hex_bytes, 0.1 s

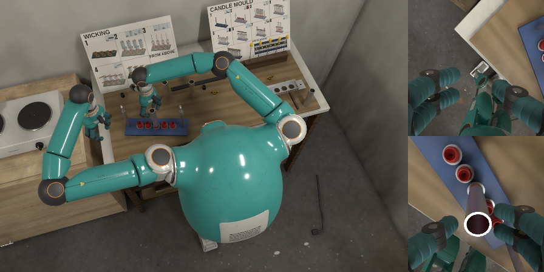R -245 1170 753, 0 100 2, 51 -1 86, 34, tips 0 -26 145, 12 25 147, -12 25 147. L -404 1070 597, -1 100 0, 51 0 86, 31, tips 0 24 145, 12 -23 147, -12 -24 146. Base. Camera 2193, -2 88 47, 100 2 0

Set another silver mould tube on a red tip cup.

7ED85276D800800800B92800800800800800800800800800800800800800800800C19800800800800800800800800800800800800
